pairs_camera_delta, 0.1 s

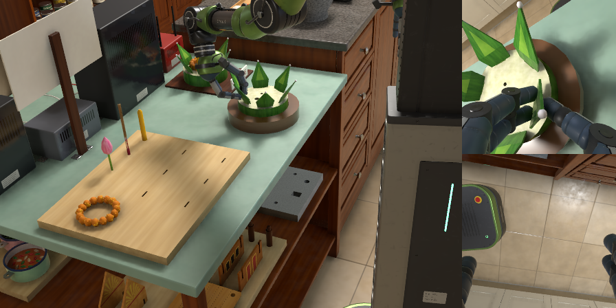R 490 -323 1726, 7 84 54, 20 -55 81, 126, tips 0 -75 146, 12 74 147, -12 74 147. L 24 -176 1717, 68 64 34, -62 76 -18, 3, tips 0 10 145, 12 -9 146, -12 -12 146. Base. Camera 896, -7 -83 -55

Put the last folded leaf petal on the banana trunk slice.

R: position x=+0 y=+0 z=+0 rotation rx=+0.1 ry=+0.0 rz=+0.0 | L: position x=+0 y=+6 z=+4 rotation rx=+0.1 ry=-0.1 rz=+0.1 grip=-3 thumb thumb_x=+0 thumb_y=-11 thumb_z=-5 index index_x=+0 index_y=+9 index_z=-4 middle middle_x=+0 middle_y=+11 middle_z=-5 | base forward=+0 left=+0 turn_left=+0.0
